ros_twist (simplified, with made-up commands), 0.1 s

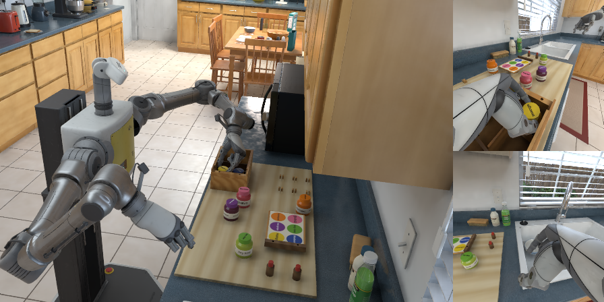R 487 -539 223, 24 44 -86, 88 -47 0, 31, tips 13 18 134, 17 83 135, 7 47 81, -11 43 72. L 498 98 88, -38 -45 -81, -76 65 0, 25, tips 14 -22 134, 17 -78 135, 7 -48 68, -11 -47 60. Base. Camera 706 -1369 907, -12 89 -45, 98 16 6

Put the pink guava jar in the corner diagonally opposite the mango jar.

right_twist: {linear: {x: 0.024, y: 0.156, z: -0.028}, angular: {x: 0.02, y: -0.04, z: -0.09}}
right_gripper: {position: 0.031}
right_thumb: {thumb_x: 0.000, thumb_y: 0.000, thumb_z: 0.000}
right_index: {index_x: 0.000, index_y: 0.000, index_z: 0.000}
right_middle: {middle_x: 0.000, middle_y: 0.000, middle_z: 0.000}
right_ring: {ring_x: 0.000, ring_y: 0.000, ring_z: 0.000}
left_twist: {linear: {x: 0.021, y: 0.077, z: 0.149}, angular: {x: 0.07, y: -0.02, z: 0.12}}
left_gripper: {position: 0.023}
left_thumb: {thumb_x: -0.003, thumb_y: -0.019, thumb_z: 0.000}
left_index: {index_x: 0.000, index_y: 0.000, index_z: 0.000}
left_middle: {middle_x: 0.000, middle_y: 0.005, middle_z: 0.060}
left_ring: {ring_x: 0.000, ring_y: 0.020, ring_z: 0.055}
cmd_vel: {linear: {x: 0.000, y: 0.000}, angular: {z: 0.00}}
